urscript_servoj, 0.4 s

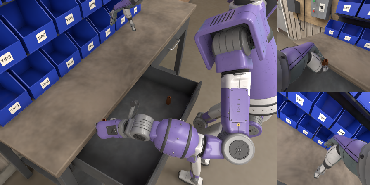R joints 127 10 -94 92 -112 83 -96, 536 75 390, 0 0 -100, 100 0 0, 96, tips 15 -12 123, 21 106 124, 4 106 125, -13 107 122. L joints -12 37 37 112 58 -41 45, 396 457 186, 53 -46 -71, -68 -73 -3, 9, tips 15 -30 124, 15 -64 125, 6 -45 63, -10 -42 57. Torso joints 461. Camera 37 825 890, 33 -60 -73, -88 -48 0
servoj([2.2158, 0.1779, -1.6389, 1.5999, -1.9628, 1.4516, -1.6821]) # right
rq_move(0) # right
set_thumb([0.015, -0.012, 0.123]) # right
set_index([0.021, 0.106, 0.124]) # right
set_middle([0.004, 0.106, 0.125]) # right
set_ring([-0.013, 0.107, 0.122]) # right
servoj([-0.2087, 0.6390, 0.6505, 1.9615, 1.0121, -0.7074, 0.7818]) # left
rq_move(232) # left
set_thumb([0.015, -0.030, 0.124]) # left
set_index([0.015, -0.064, 0.125]) # left
set_middle([0.006, -0.045, 0.063]) # left
set_ring([-0.010, -0.042, 0.057]) # left
set_torso([0.461])

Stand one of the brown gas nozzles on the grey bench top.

servoj([2.2163, 0.1787, -1.6387, 1.6021, -1.9631, 1.4520, -1.6809]) # right
servoj([0.0245, 0.8048, 0.5254, 1.8553, 0.9840, -0.7936, 0.8910]) # left
rq_move(255) # left
set_thumb([0.016, -0.046, 0.119]) # left
set_index([0.017, -0.048, 0.120]) # left
set_middle([0.006, -0.045, 0.062]) # left
set_ring([-0.010, -0.043, 0.056]) # left
